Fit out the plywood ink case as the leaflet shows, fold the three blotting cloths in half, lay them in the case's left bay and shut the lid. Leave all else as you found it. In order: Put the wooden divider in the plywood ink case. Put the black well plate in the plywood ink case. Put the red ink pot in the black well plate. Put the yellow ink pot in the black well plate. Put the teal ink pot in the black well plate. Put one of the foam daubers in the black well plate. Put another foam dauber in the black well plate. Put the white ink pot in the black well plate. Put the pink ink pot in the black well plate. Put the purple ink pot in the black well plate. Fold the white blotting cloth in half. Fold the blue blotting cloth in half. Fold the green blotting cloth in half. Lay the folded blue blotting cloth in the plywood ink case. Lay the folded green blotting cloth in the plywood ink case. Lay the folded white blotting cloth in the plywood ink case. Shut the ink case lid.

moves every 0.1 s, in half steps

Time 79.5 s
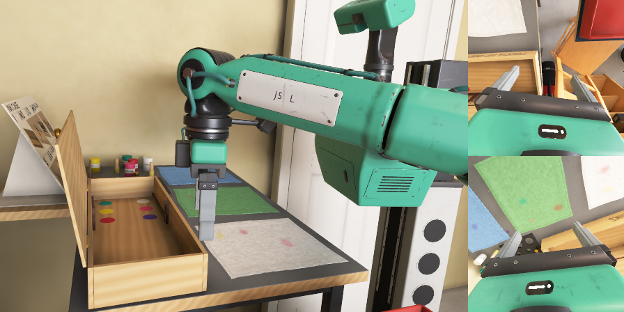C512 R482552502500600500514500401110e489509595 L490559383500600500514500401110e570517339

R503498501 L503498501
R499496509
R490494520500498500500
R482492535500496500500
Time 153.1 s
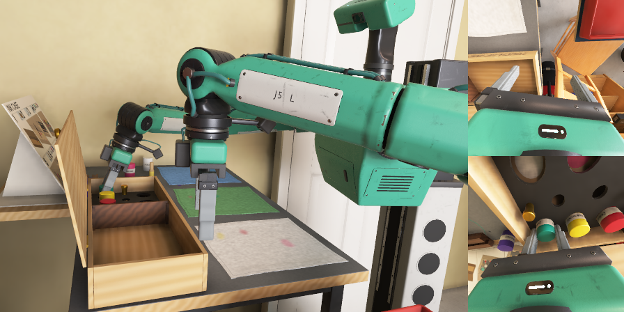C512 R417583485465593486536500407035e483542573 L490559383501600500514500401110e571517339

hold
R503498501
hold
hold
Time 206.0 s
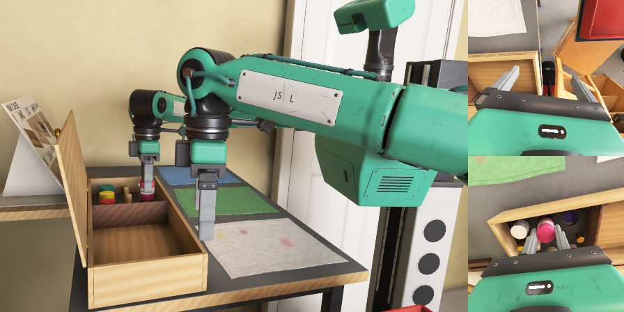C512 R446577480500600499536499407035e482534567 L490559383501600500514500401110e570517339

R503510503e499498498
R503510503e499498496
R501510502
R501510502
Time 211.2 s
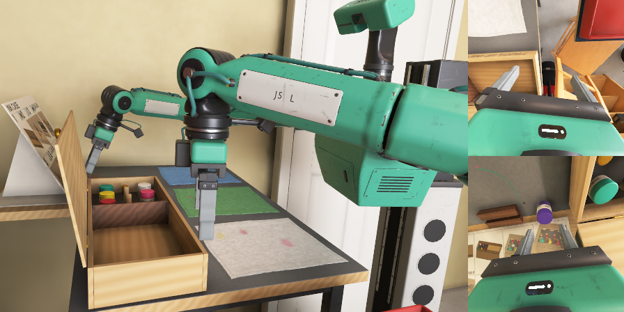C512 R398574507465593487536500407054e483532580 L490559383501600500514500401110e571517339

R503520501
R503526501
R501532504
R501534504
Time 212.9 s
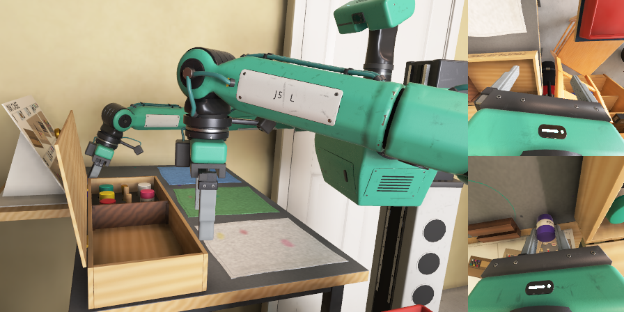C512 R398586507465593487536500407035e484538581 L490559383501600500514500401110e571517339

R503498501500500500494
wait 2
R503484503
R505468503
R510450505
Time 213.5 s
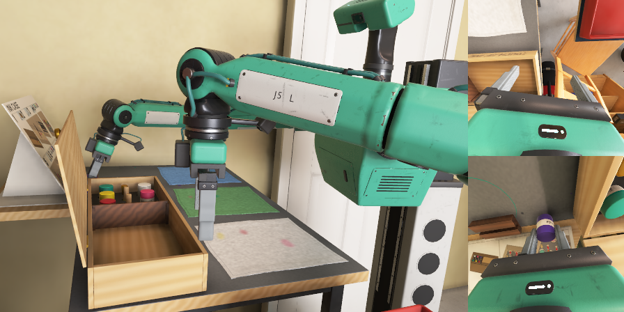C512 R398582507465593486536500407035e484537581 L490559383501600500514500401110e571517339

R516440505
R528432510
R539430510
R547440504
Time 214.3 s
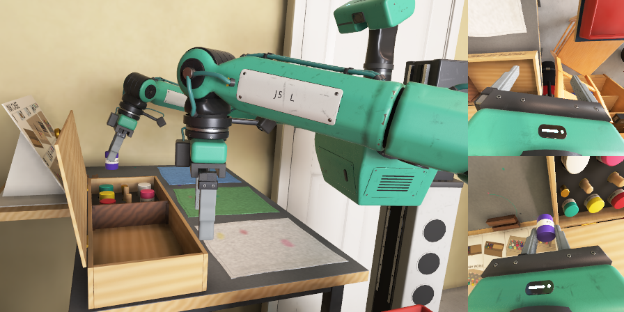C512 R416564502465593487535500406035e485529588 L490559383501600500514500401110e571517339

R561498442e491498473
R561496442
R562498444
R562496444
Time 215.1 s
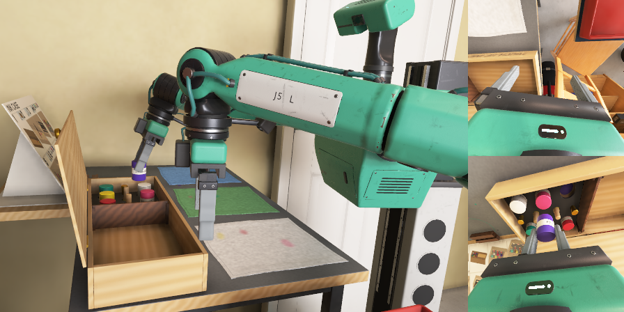C512 R442564477465593487535500406035e482529576 L490559383501600500514500401110e570518339

R559502443e493494454
R548516447
R533530453
R519546473
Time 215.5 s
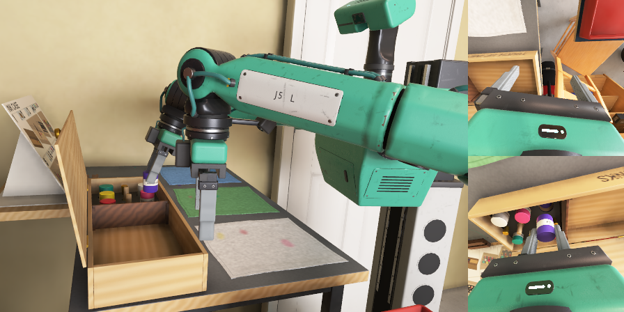C512 R451568466465593487536500407035e481529566 L490559382501600500514500401110e570517339

R507548489
R504540499
R503526501
R501512504
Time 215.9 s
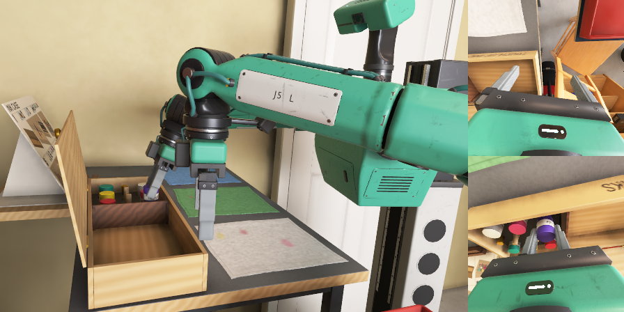C512 R451576465465593486536500407035e481534565 L490559383501600500514500401110e570517339

hold
R503498501
hold
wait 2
R503500503
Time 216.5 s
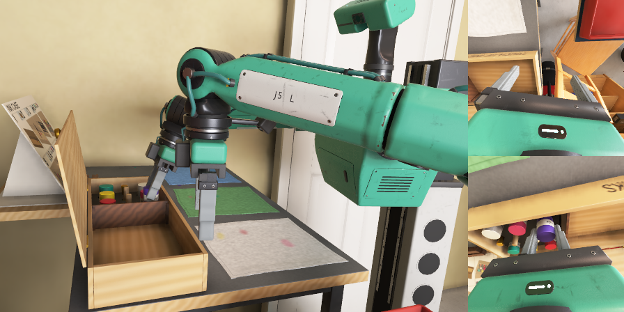C512 R451576465465593486536500407035e482535565 L490559383501600500514500401110e570517339

R503504503
R501510504
R501510504
R503510501
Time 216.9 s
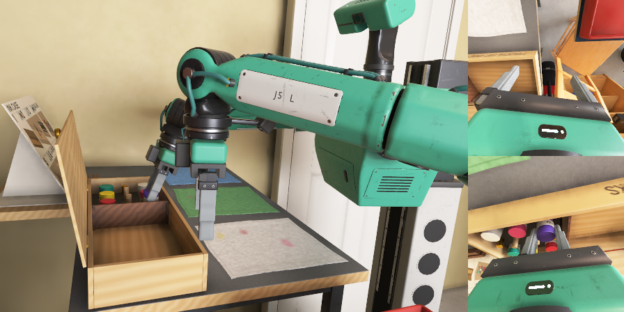C512 R451578465465593486536500407035e482536566 L490559383501600500514500401110e570517339

R503508501
R503510501
R501510504
R501510504
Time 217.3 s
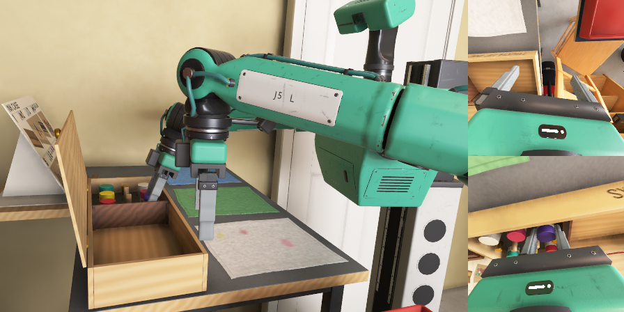C512 R451581465465593486536500407035e482537566 L490559383501600500514500401110e570517339

R501510502
R503510501
R503510501
R503508501
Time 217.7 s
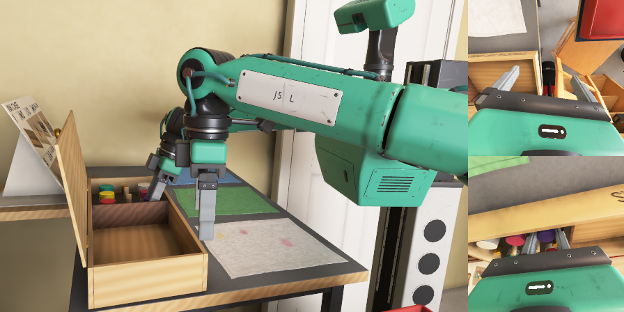C512 R451584465465593486536500407035e482539566 L490559383501600500514500401110e570517339

hold
R501498502
hold
hold
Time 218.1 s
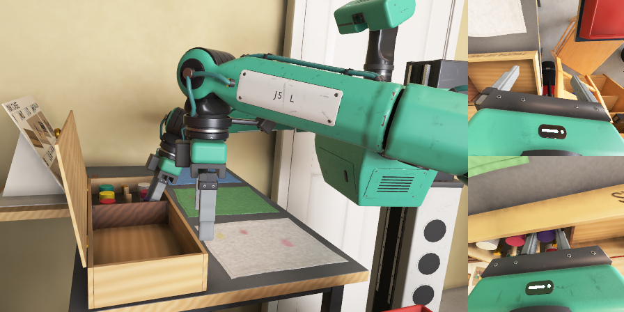C512 R451584465465593486536500407035e482539566 L490559383501600500514500401110e570517339

R503498503
hold
hold
R503498501500500500510
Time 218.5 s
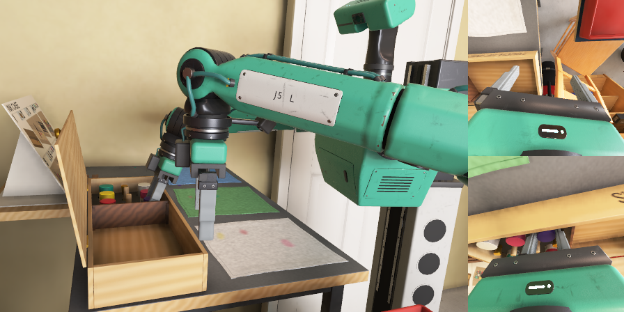C512 R451584465465593486536500407035e482539566 L490559383501600500514500401110e570517339

R501498502500500500508
hold
hold
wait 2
R503488501
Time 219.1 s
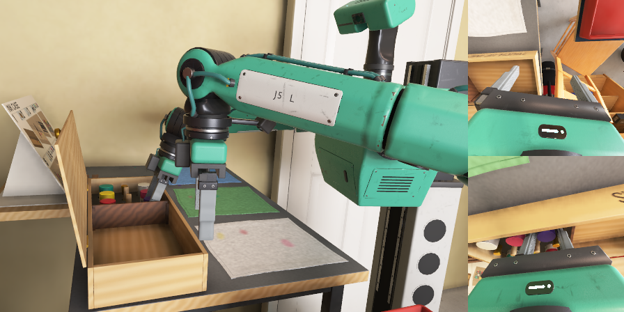C512 R451584465465593486536500407043e482539566 L490559383501600500514500401110e570517339

R503476501
R503462501
R503452503
R507442502
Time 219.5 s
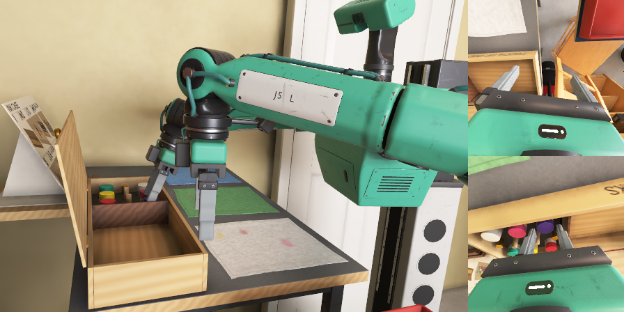C512 R451577465465593486536500407043e482536565 L490559383501600500514500401110e570517339

R511440503
R516448503
R516458503
R514470504
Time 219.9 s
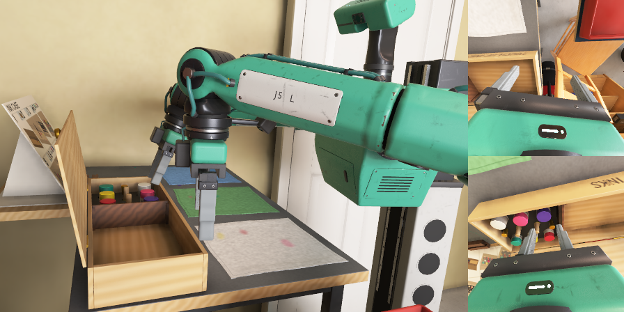C512 R454566466465593486536500407043e481531565 L490559383501600500514500401110e570517339

R509480503
R506488504e499486498
Re500492500
hold
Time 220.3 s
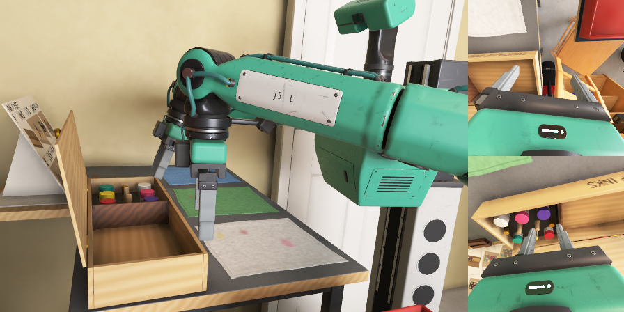C512 R455563466465593487536500407043e481528565 L490559383501600500514500401110e570517339

R503500501
hold
R503498501
B496500500
B484500500
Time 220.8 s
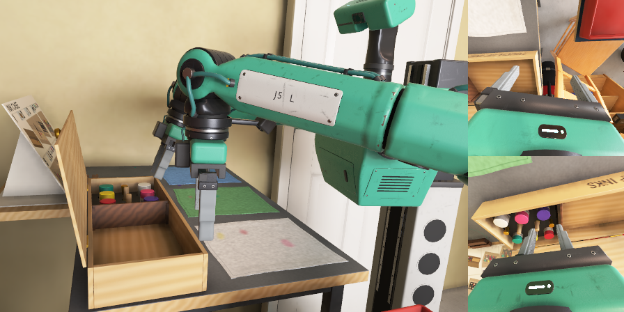C512 R455564466465593487536500407043e482528565 L490559383501600500514500401110e571517339

B470500500
B463500499
B468500499
B482500500
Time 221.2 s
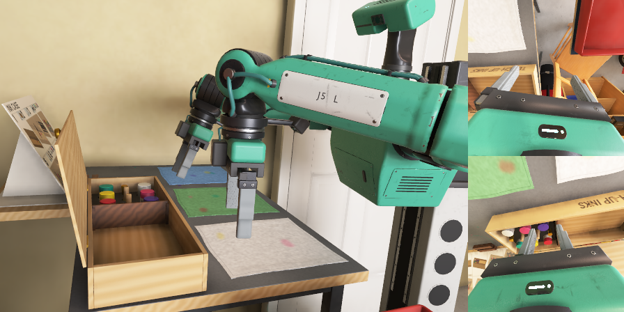C512 R470562468464592486536500407043e495528567 L505558385500600500514500401110e584517341

hold
hold
hold
hold
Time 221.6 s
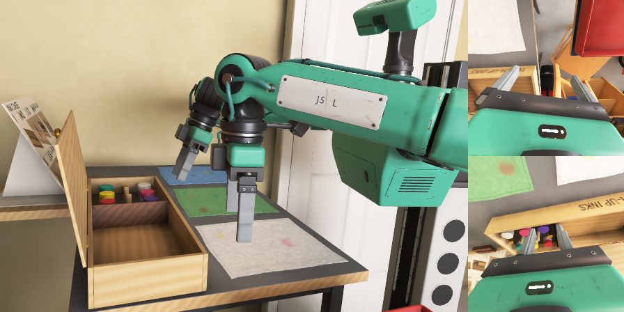C512 R468564468466593487535500406043e496529567 L503560384501600500514500401110e584517341

hold
hold
hold
hold
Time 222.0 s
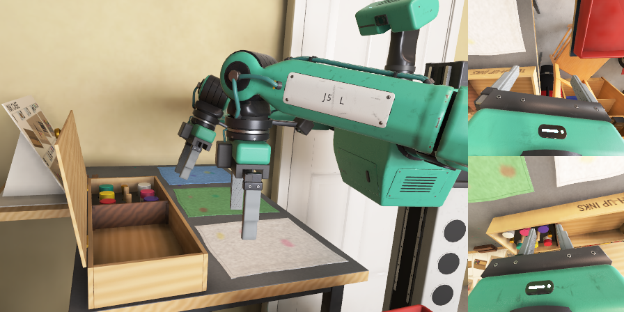C512 R470564468465593487536500407043e496529567 L504559385501600500514500401110e585517341

hold
hold
R507498502499506498500 L506498506500504500500
R513498502499512498500 L508498512500510500494
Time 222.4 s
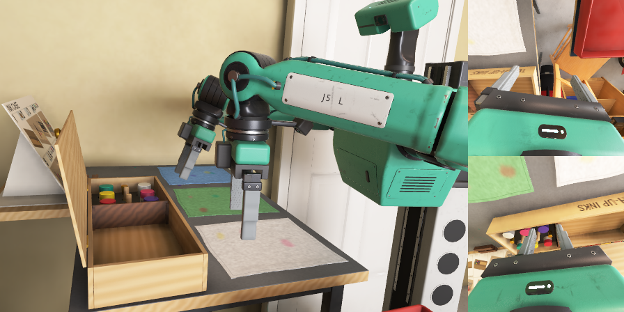C512 R470564468465593487534500406043e496529567 L505559385501600500513500401110e585517341

R521498501497518497500 L512498519500516500500
R526496502496522495500 L518498524500520500488
R532496502498528492500 L521498527500524500500
R534494502498530492500 L522498531500526500495
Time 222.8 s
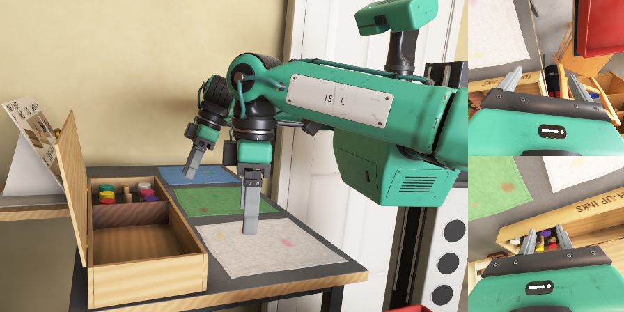C512 R475563468467594491519497402043e496529565 L508559389501600500498500400098e585517341

R535496499496532493500 L522498531500528500500
R535496499496532493500e499500485 L522500531500528500495
R536496501497532490500e499488485 L523500532500528500500
R536496501497532490500e498472488 L523498532500528500494
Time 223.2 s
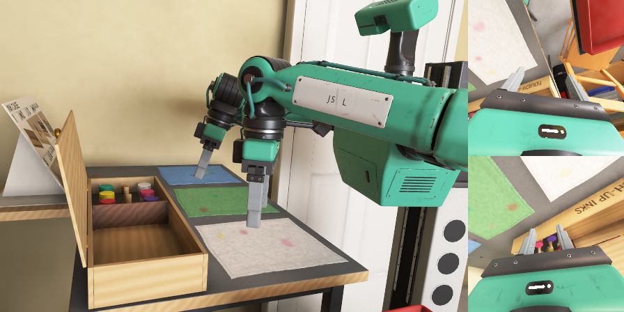C512 R482563468471596495495494400043e496529562 L512560395501600500478500402088e585517341

R538496500496532493500e500478487 L522498531500528500500
R538496500496532493500e501480489 L522500531500528500495e494504502
R538494500497532490500e501470489 L522498531500528500500e494498502
R536496501497532490500e501466491 L523498532500528500495e492496502
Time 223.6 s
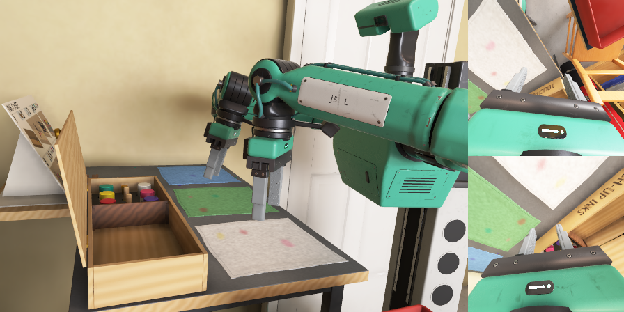C512 R490562467476597499471492404043e496523560 L516560401501600500459500409077e585517341

R535496499496532493500e501482489 L523498532500526500500
R537498498496532493497e501494489 L522500531500526500494
R537496498495532491500e501486491 L521500531500528500500
R538494500497532490500e502476493 L521498531500528500495
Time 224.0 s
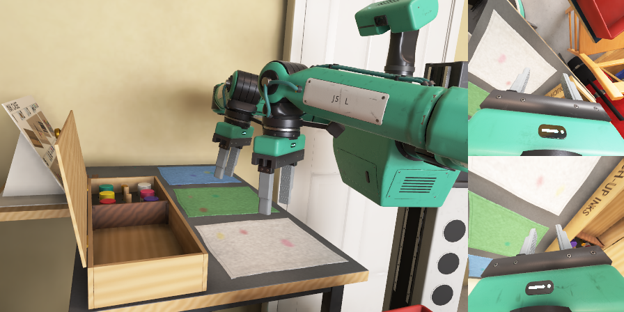C512 R497562467482598502449492414040e496519558 L521560408501600500441500419066e584517341

R538494500498530492500e502478493 L523498532500528500500
R537496498496530493500 L525500532500528500495
R537496498495532491500 L522498531500528500500
R535496499495532491500 L521498531500528500494
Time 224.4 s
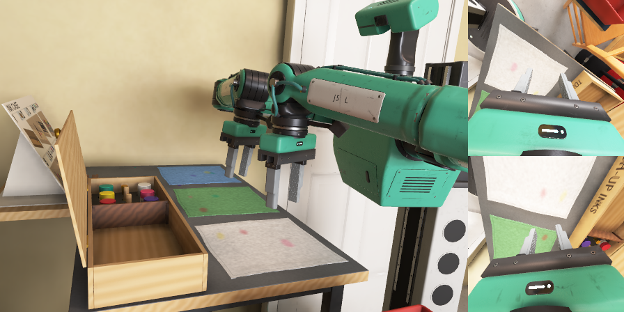C512 R505561466488599502431494428040e496516557 L525560414500600500426500433056e582517342

R535498499498532492500 L522500531500526500500
R537496498498532492500 L523500532500526500495
R539496498495532491500 L522498531501528502500
R537496498496530493500e501488497 L522498531500528500497
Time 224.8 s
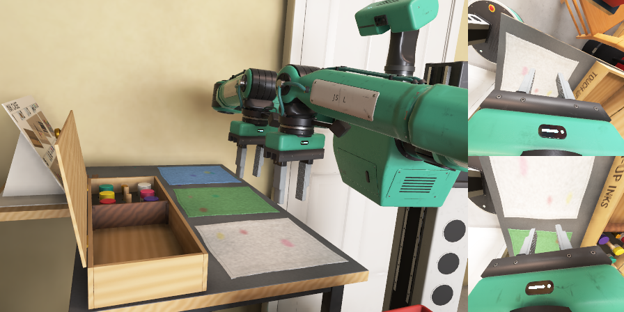C512 R512561465495600502415497447040e496518555 L529560420500600500414500449045e579516343

R531496498498526492500e503470501 L519498527500524500500
R527494498498522494500e513410506 L518500524500520500500
R523498499499516496500e528362503 L514500517500514500500
R515494501497512499500e539358502 L510498511500508500500
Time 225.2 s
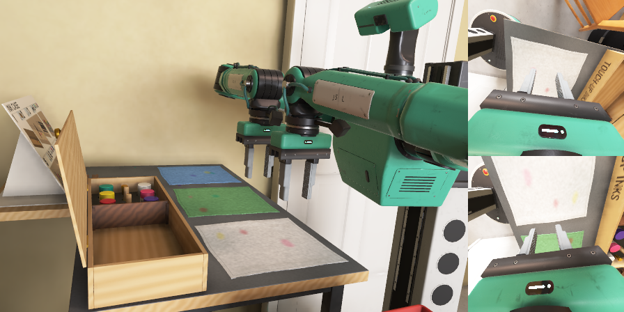C512 R518561465499600501408500462040e499500555 L532560425500600500407500462042e576516344

R507496502497506499500e528416502 L506496506500504500500
Re511472501 L501498504500502500497
L499498503500500500497
hold
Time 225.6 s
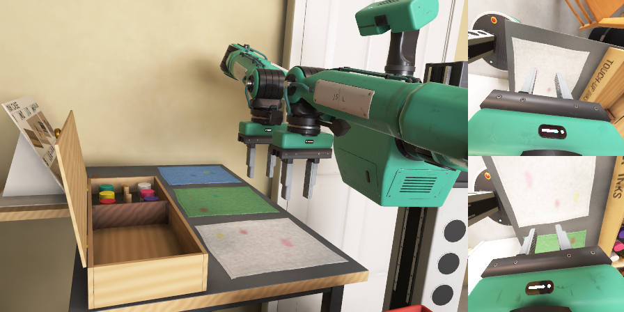C512 R518561465500600501407500464040e503489555 L533560425500600500407500464039e576516344

hold
hold
hold
hold
L504498505
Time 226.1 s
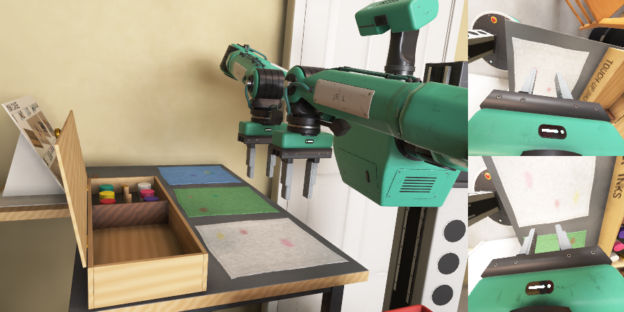C512 R518561465500600500407500464040e503489555 L533560425500600500407500464039e576516344

hold
hold
hold
R499506503 L498506501
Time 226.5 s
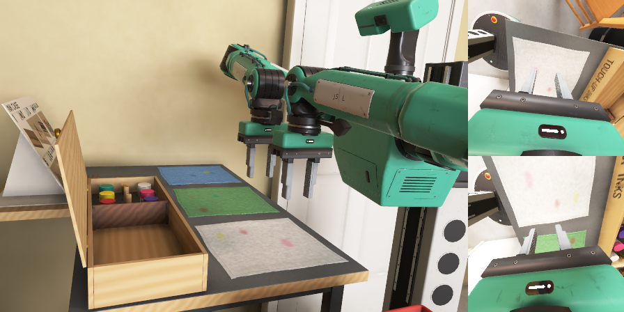C512 R518561465500600500407500464040e503489555 L533560425500600500407500464039e576516344

R494516500 L496516499
R491528499 L491530499
R489538497 L489538497500502500500e498510501
R487546498 L488546495
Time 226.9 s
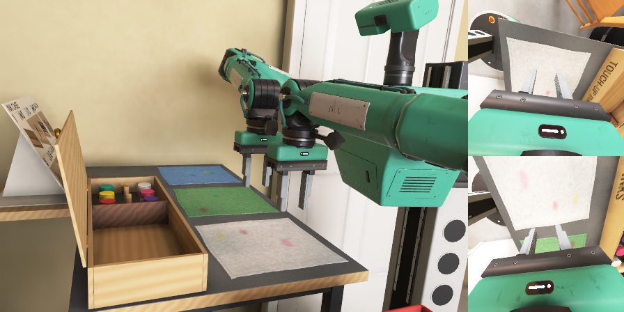C512 R516568464500600501407500464040e502493554 L531567424500600500406500465039e576518344

R487550498 L489550497
R491552499498500501500 L493554498
R496554499 L496554499
R499554503e493528492 L498554501
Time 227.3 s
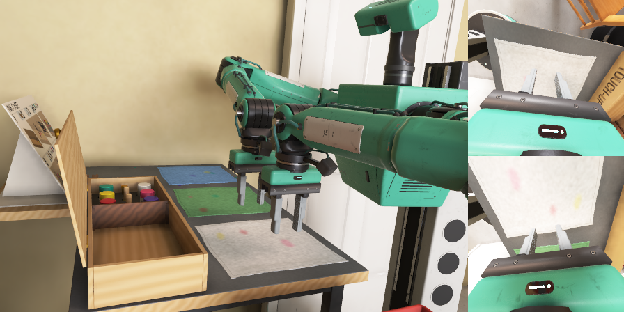C512 R514579463500600500407500464040e500499553 L529579424500600500406500465039e576522344

R501554502e494524489 L501554502
R503548501 L501546504
R503538501 L503538503
R501528504 L501526502
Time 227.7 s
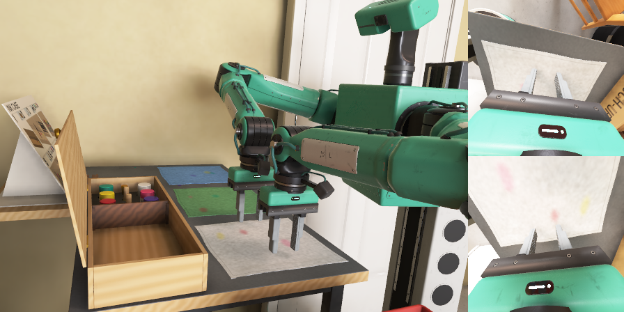C512 R514589463500600500407500464040e499504551 L529589424500600500406500465039e575526344

R501518504 L503518501
R501508502 L501508502
hold
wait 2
R503500503 L503498501
